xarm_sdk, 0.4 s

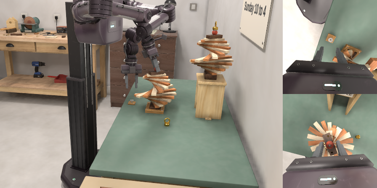R 427 -92 234, 28 20 -94, 57 -82 0, 43. L 277 -75 107, 9 -14 -99, 83 56 0, 41. Base. Camera 924 -1475 627, -36 87 -34, 92 39 2
right.set_servo_cartesian([427.4, -92.4, 234.0, -179.9, -20.2, 34.4])
right.set_gripper_position(331)
left.set_servo_cartesian([277.0, -75.4, 107.4, 180.0, 9.7, 124.0])
left.set_gripper_position(319)
base.move(0.0, 0.0, 0.0)

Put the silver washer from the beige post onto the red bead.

right.set_servo_cartesian([422.1, -103.2, 254.7, -179.9, -18.4, 37.5])
left.set_servo_cartesian([277.2, -75.2, 107.3, 180.0, 9.7, 124.0])
base.move(-0.1, -0.1, 0.0)
